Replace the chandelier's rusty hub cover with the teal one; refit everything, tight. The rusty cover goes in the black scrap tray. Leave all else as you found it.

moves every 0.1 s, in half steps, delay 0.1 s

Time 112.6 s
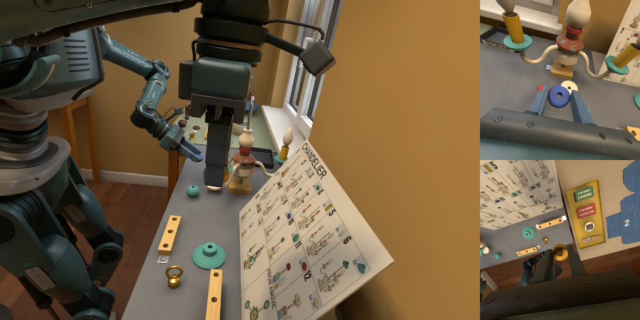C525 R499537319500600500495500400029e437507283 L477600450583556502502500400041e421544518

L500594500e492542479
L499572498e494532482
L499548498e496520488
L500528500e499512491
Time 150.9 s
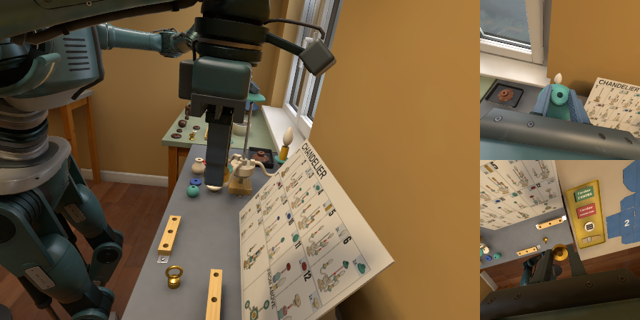C525 R499537319500600500495500400029e437506283 L518534449583556501501500400032e437513514

hold
hold
hold
L503504500500500503500
L503510500499500506500
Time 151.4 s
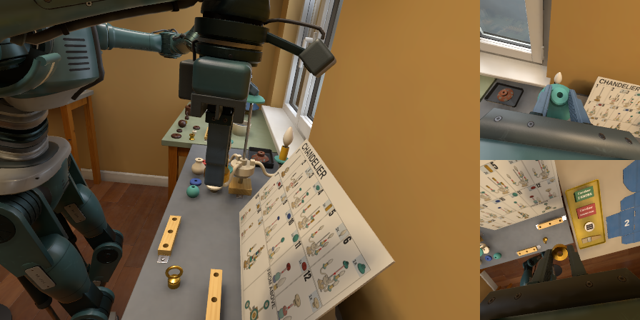C525 R499537319500600500495500400029e437506283 L518535449582557501501500400032e437513513

L502514499499500506500
L500516500
L500516500
L501514502
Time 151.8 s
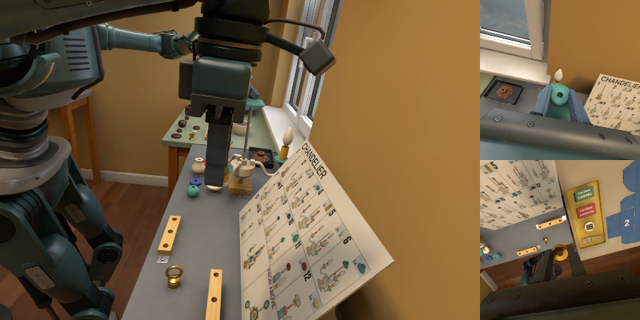C525 R499537319500600500495500400029e437506283 L518538449581559501501500400032e437514513

L500508500
hold
hold
hold
L500510500500500497500
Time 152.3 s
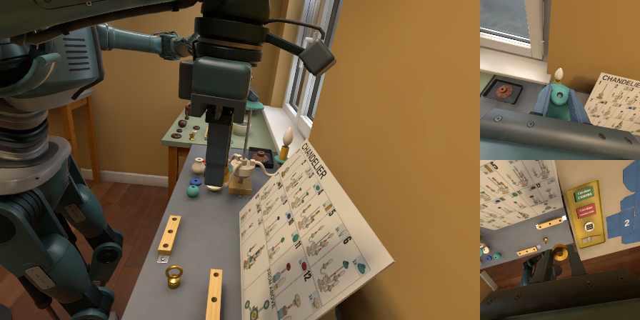C525 R499537319500600500495500400029e437506283 L518539449581559501501500400032e437515513

L498522501500500493500
L498544501501500494500
L500560500
L500570500
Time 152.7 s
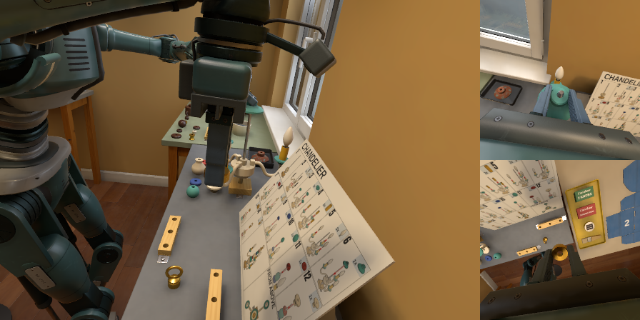C525 R499537319500600500495500400029e437506283 L518546449583556501501500400032e436520514

L500572500
L500574500
L500574500
L500574500
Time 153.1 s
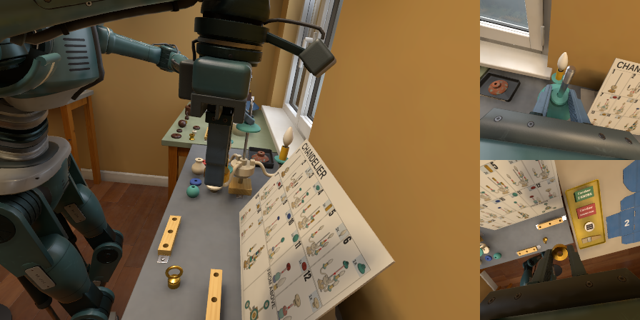C525 R499537319500600500495500400029e437506283 L518561449583556501501500400032e435528513

L500574500
L500572500
L500566500
L500552500
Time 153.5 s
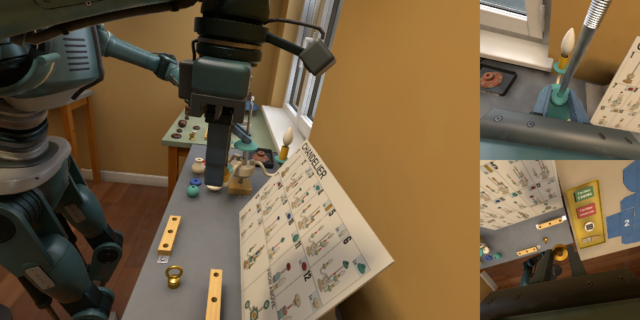C525 R499537319500600500495500400029e437506283 L518577449583556501501500400032e433536511

L500536500
L500522500
L500516500
hold
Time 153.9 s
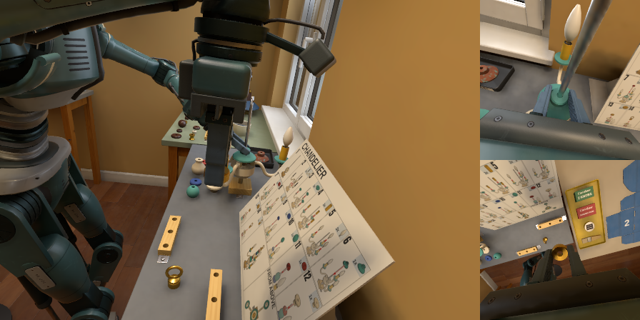C525 R499537319500600500495500400029e437506283 L518584449583556501501500400032e432539510

hold
L500502500500500500524
hold
hold
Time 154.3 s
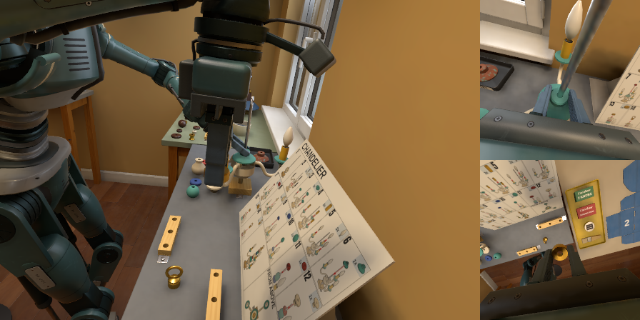C525 R499537319500600500495500400029e437506283 L518585449583556501501500400045e432539510

hold
hold
hold
L497498500
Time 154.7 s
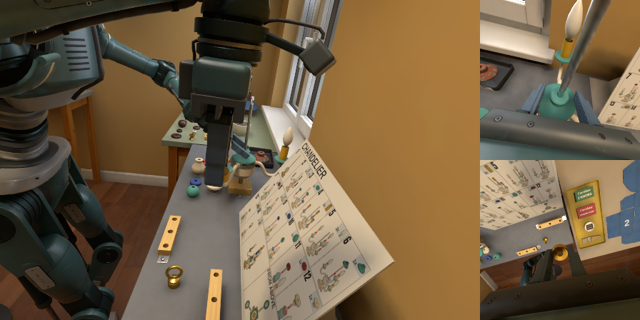C525 R499537319500600500495500400029e437506283 L518585449583556501501500400056e432539510

L487498499
L471500501
L444500501
L421500501
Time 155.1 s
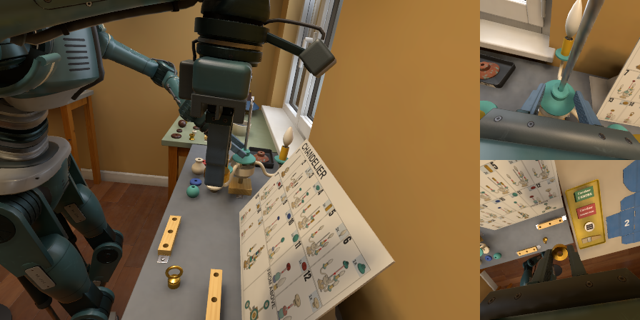C525 R499537319500600500495500400029e437506283 L511584449583556501501500400056e430540512

L406500500
L405500505
L415506532
L432512562
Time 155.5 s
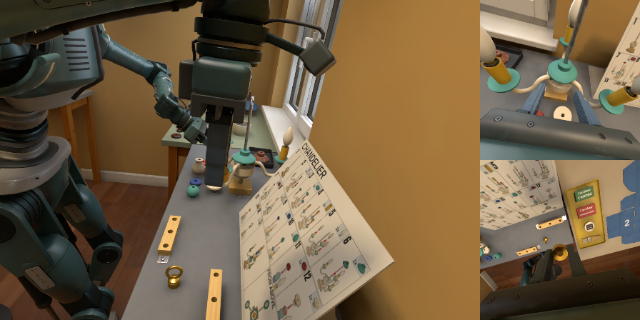C525 R499537319500600500495500400029e437506283 L492585451583556501501500400056e421542520

L449520589
L465522602
L472524607
L473526606
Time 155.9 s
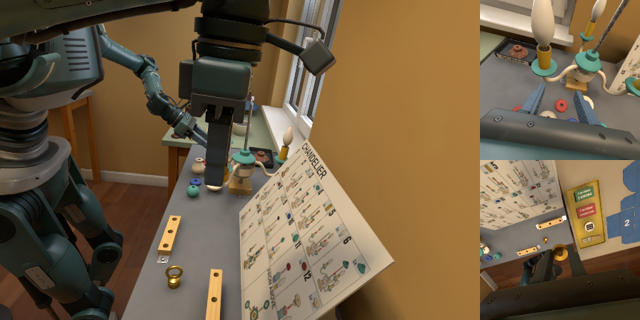C525 R499537319500600500495500400029e437506283 L483589472583556501501500400056e402536533

L475540598
L480556584
L487576554
L495584524
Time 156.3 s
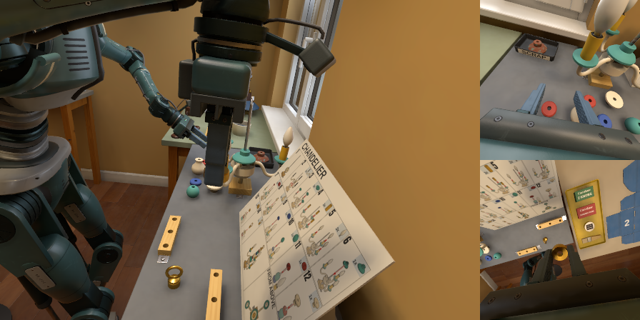C525 R499537319500600500495500400029e437506283 L479600489583556501501500400056e389534537

L498568504
L500542500
L500518500
hold
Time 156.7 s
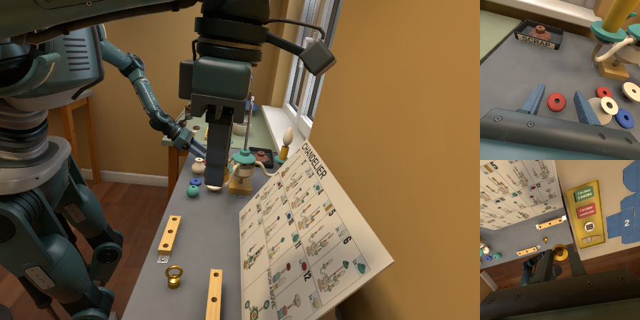C525 R499537319500600500495500400029e437506283 L478611490583556501502500400056e390539535

hold
L500508500
L500518500
L498524501e508508497
L498526501
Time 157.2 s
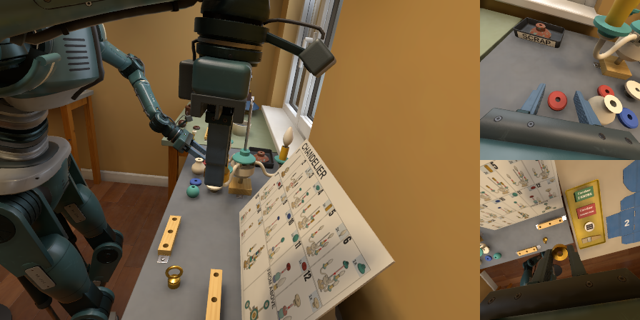C525 R499537319500600500495500400029e437507283 L478613490583556501502500400056e391541534

L498522501
L500518500
L499510498499500498500
hold
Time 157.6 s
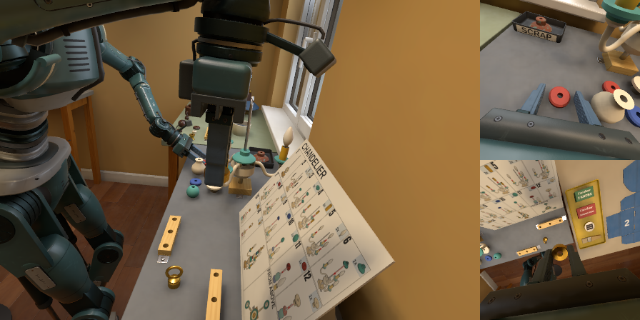C525 R499537319500600500495500400029e437507283 L478618490583556501501500400056e392543533

hold
L501500502
L501500502500500500460
L500500500500500500460
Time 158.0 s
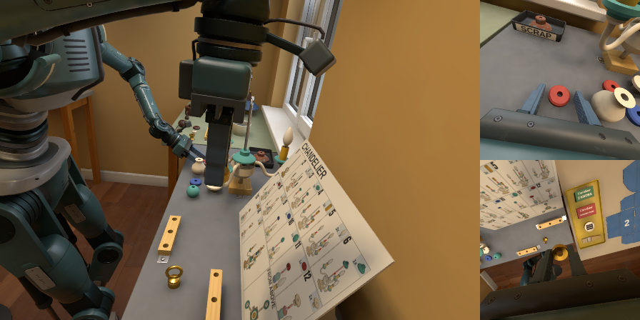C525 R499537319500600500495500400029e437507283 L478618490583556501502500400055e391543533

L500500500500500500460
L500500500500500500460
L500498500500500500490
L500486500500500500490
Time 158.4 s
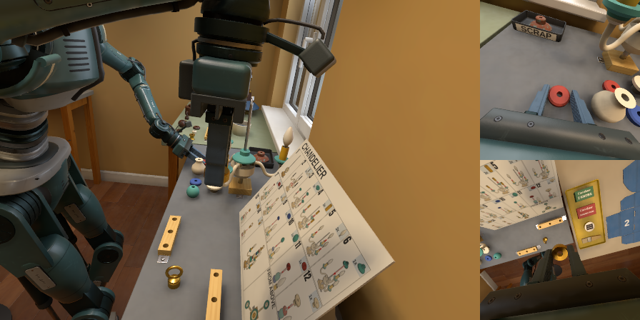C525 R499537319500600500495500400029e437507283 L478618490583556501502500400041e391543533

L500470500500500500490
L500444500
L501420502
L501400502
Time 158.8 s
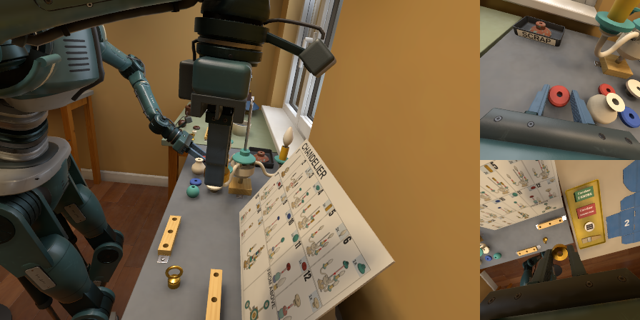C525 R499537319500600500495500400029e437507283 L478607490583556501502500400041e389537536

L500392500
L500388497501500502500
L504390495
L506390491
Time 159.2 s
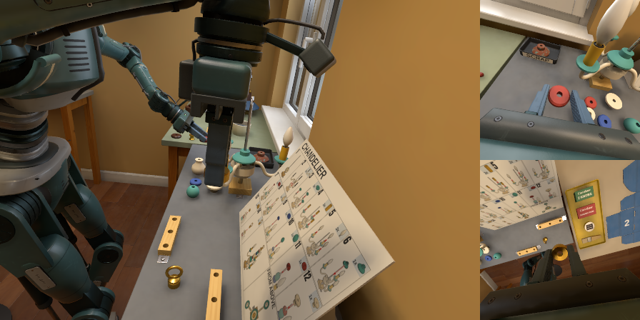C525 R499537319500600500495500400029e437507283 L478586490583556501502500400041e385526540

L511390487
L514392482e514456505
L517392475e522462504
L517394473e532468496
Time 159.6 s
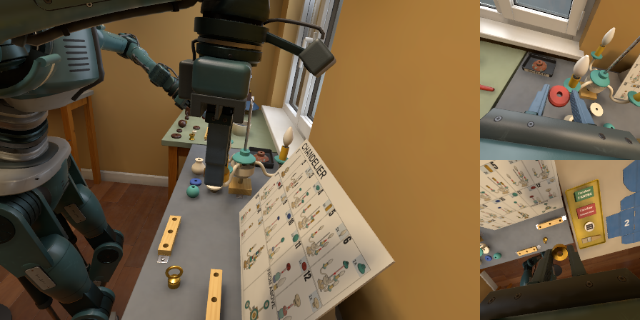C525 R499537319500600500495500400029e437507283 L480562487583556501502500400041e387517541

L519396471e538464497
L524396468e551458492
L529402462e559466486
L543422451e582468473
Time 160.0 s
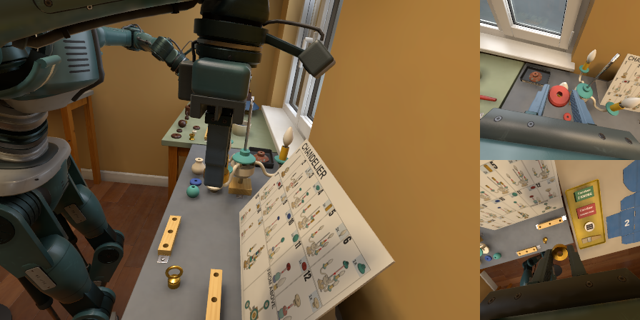C525 R499537319500600500495500400029e437507283 L485540480583556501502500400041e397510539

Re497500500 L558450440
L568476433
L571492431
L573504430
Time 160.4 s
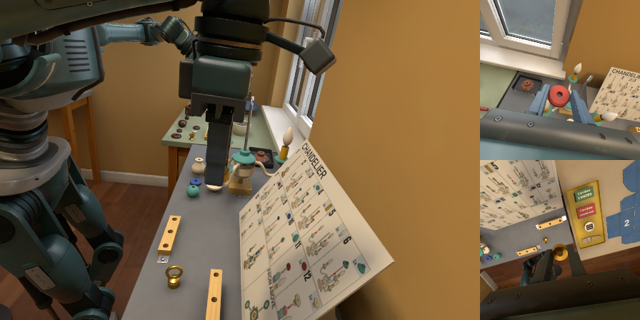C525 R499537319500600500495500400029e437507283 L497531467583556501502500400041e418505530

L572502433
L567502436
L558504443
L541510461
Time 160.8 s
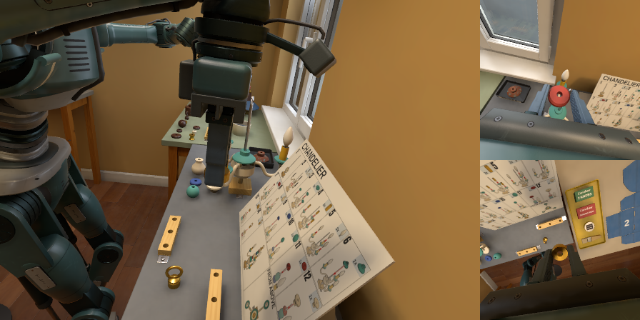C525 R499537319500600500495500400029e437507283 L512531453583556502502500400041e434505517

L520514480
L508510494
hold
hold
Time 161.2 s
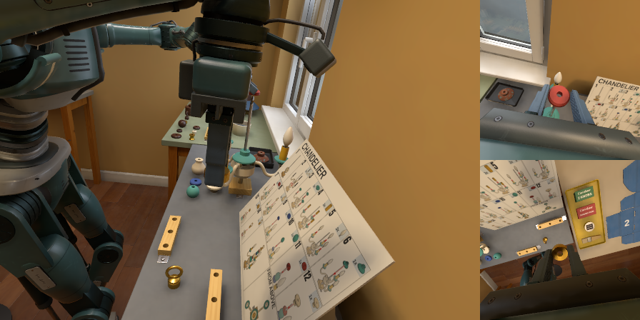C525 R499537319500600500495500400029e437507283 L517533449583556501502500400041e436506514

hold
L500506500
L500512500
L500516500
L500516500
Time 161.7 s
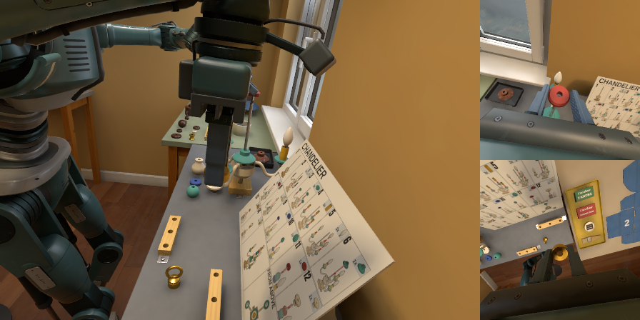C525 R499537319500600500495500400029e437507283 L517535449583556501502500400041e436507514

L500516500
L500514500
L500508500
hold
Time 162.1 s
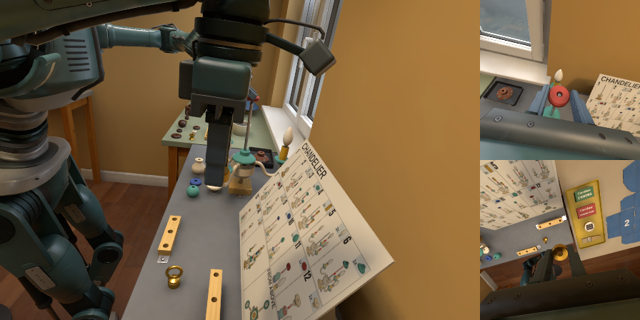C525 R499537319500600500495500400029e437507283 L517538449583556501502500400041e436509514

hold
hold
L501506502500500507500
L503510500499500513500
L502512499
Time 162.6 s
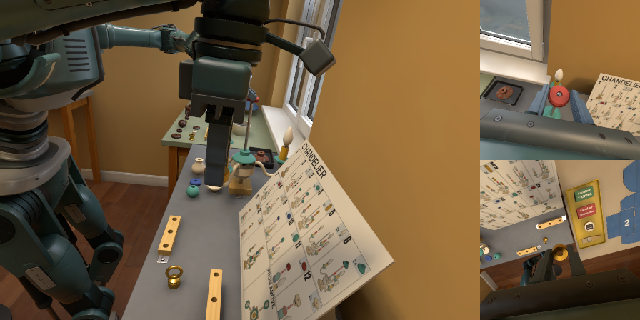C525 R499537319500600500495500400029e437507283 L517539449581559501501500400041e436508514

L502516499
L503520500
L500516500
L500510500
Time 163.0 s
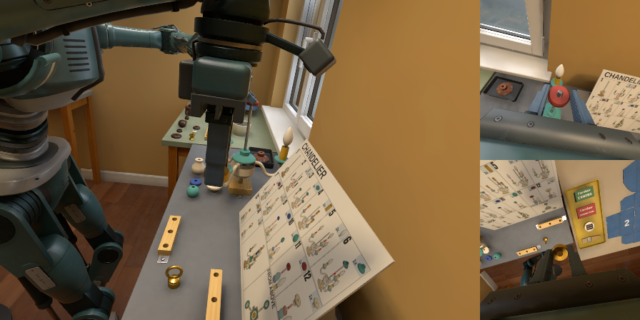C525 R499537319500600500495500400029e437507283 L517542449580561501502500400041e437510514

hold
hold
L501510502501500494500
L500522500501500487500
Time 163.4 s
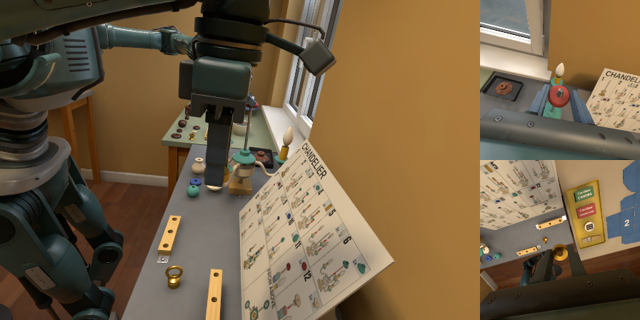C525 R499537319500600500495500400029e437507283 L517543449580559501502500400041e437511514

L500542500
L500558500
L500568500
L500574500
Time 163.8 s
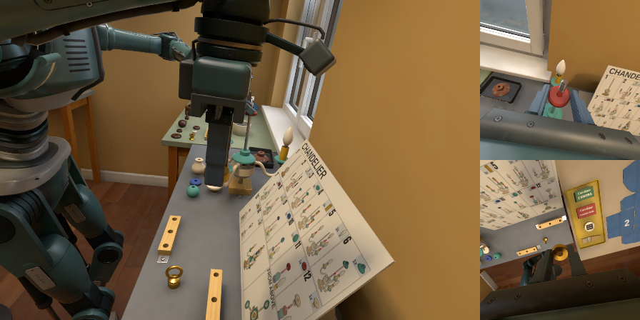C525 R499537319500600500495500400029e437507283 L517553449583556501502500400041e436518514

L499574498
L500574500
L500572500
L499568498
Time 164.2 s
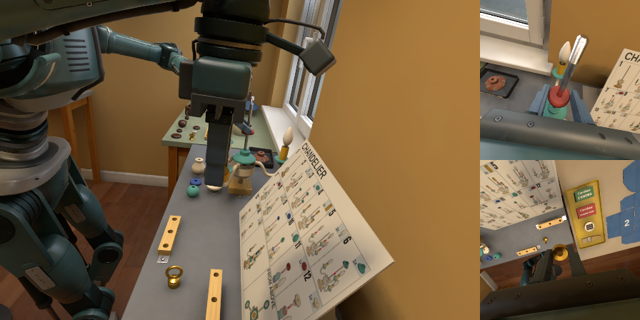C525 R499537319500600500495500400029e437507283 L517569449583556501502500400041e435526512

L499552498
L500536500
L500522500
L500516500
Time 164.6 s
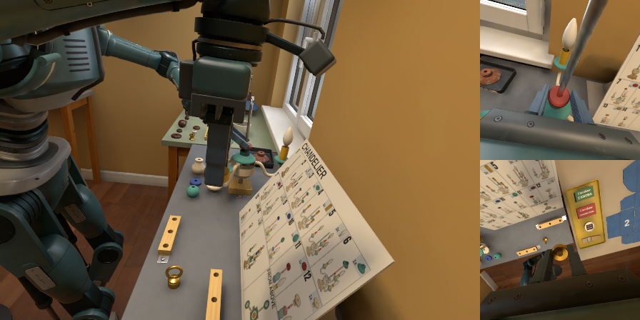C525 R499537319500600500495500400029e437507283 L517579449583556501502500400041e435531511

L500508500
hold
hold
L500502500500500500526
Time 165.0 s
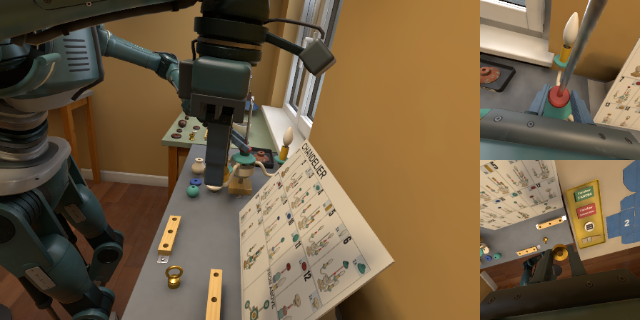C525 R499537319500600500495500400029e437507283 L517580449583556501502500400041e435532511

hold
hold
hold
hold
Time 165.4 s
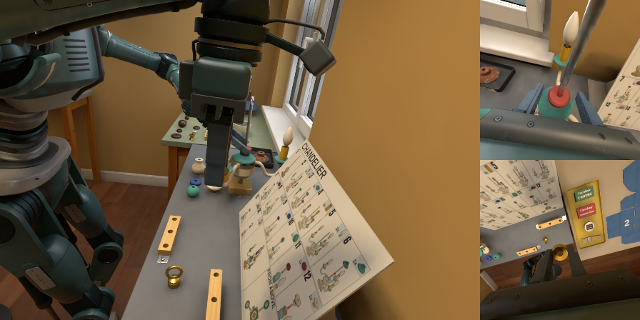C525 R499537319500600500495500400029e437507283 L517580449583556501502500400067e435532511

hold
L494500502
L484500502
L466500500
L444500501
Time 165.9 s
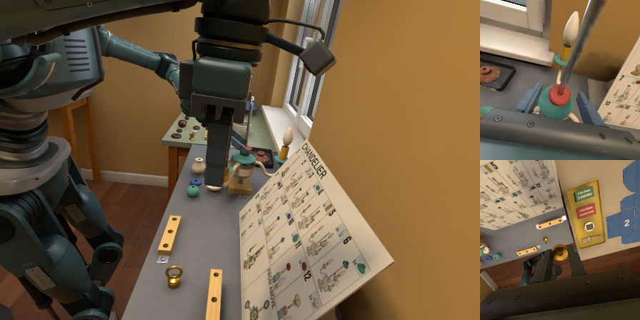C525 R499537319500600500495500400029e437507283 L514580449583556501502500400067e434532512

L427506511
L418516527
L419524542
L423532554
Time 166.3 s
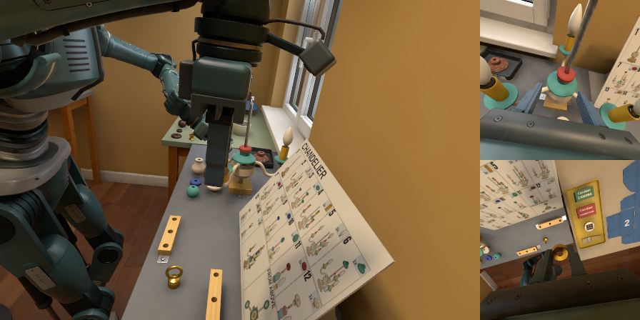C525 R499537319500600500495500400029e437507283 L499582453583556501501500400067e424534521

L428538557
L429542559
L438546550
L453556537
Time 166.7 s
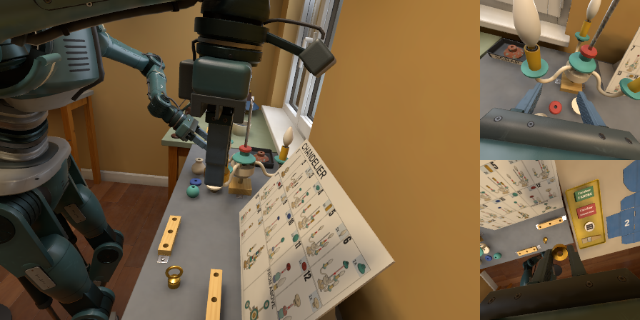C525 R499537319500600500495500400029e437507283 L482592466583556501502500400067e409536530

L472554523
L488540511
L497524502e502504499
hold
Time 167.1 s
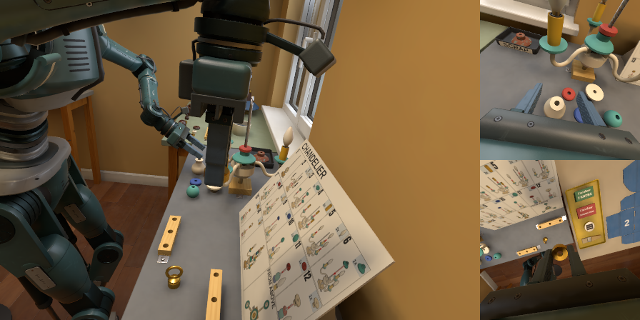C525 R499537319500600500495500400029e437507283 L478600469583556502502500400067e405539531

hold
hold
L500510500
L500526500
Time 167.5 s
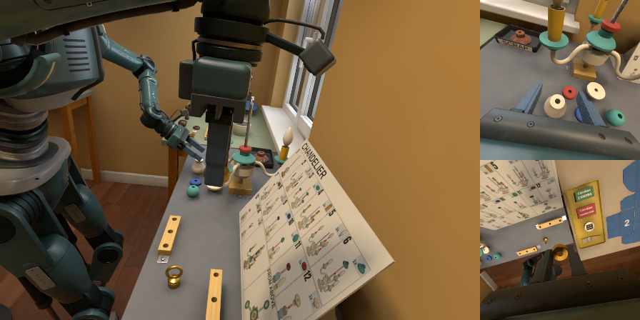C525 R499537319500600500495500400029e437507283 L478602469583556501502500400067e406539530

L500546500
L499558498
L499556498
L499544498
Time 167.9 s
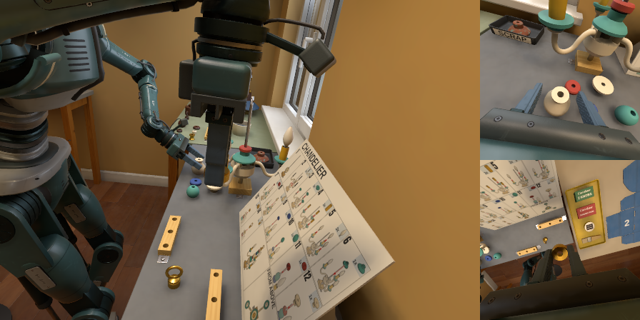C525 R499537319500600500495500400029e437507283 L478612469583556502502500400067e406545528

L499530498
L498522501
hold
L500504500
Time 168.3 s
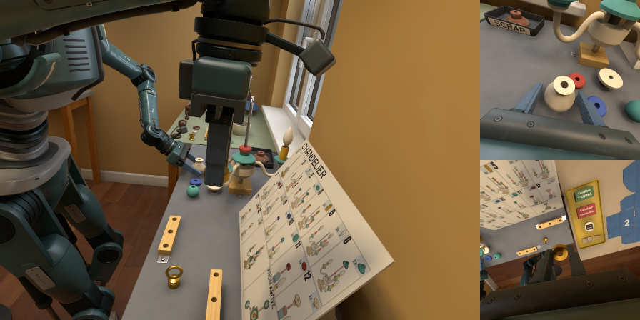C525 R499537319500600500495500400029e437507283 L477617469583556502502500400067e406547526

hold
hold
L500500500499500498460
L500500500499500498460
L500500500500500500460
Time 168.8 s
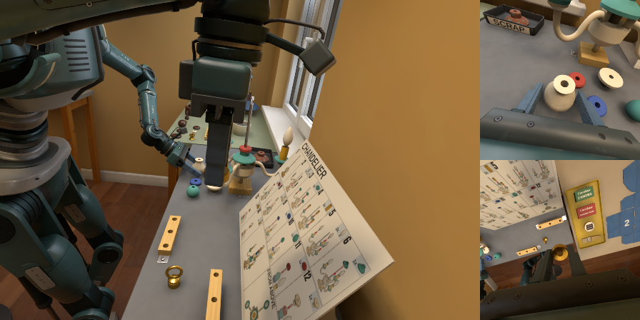C525 R499537319500600500495500400029e437507283 L477617469583556501502500400056e406548526

L500498500500500500460
L500498500500500500490
L500500500500500500490
L500494500500500500490
L500480500
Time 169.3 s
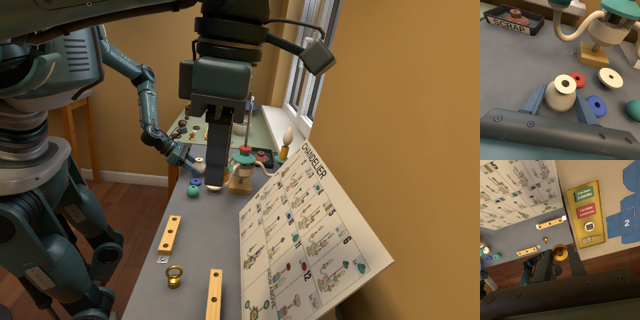C525 R499537319500600500495500400029e437507283 L477617469583556501502500400052e406547526

L501456502
L500428500e501460522
L500406500
L498394501
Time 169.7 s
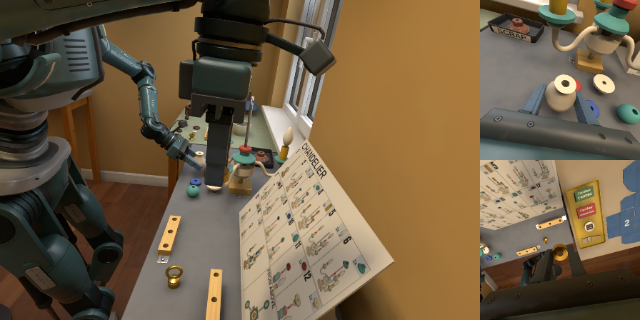C525 R499537319500600500495500400029e437507283 L478606469583556501502500400052e406540530

L501390502
L504386499
L508386497
L511388495e513440511
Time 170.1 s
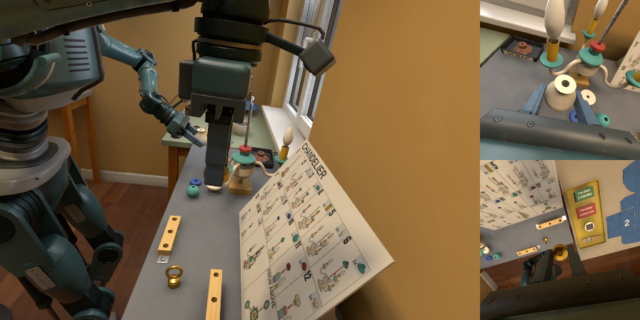C525 R499537319500600500495500400029e437507283 L478582469583556501502500400052e404529535

L516388491e521438505
L519390489e521442502
L521390487501500502500e525446494
L522390486e525444494
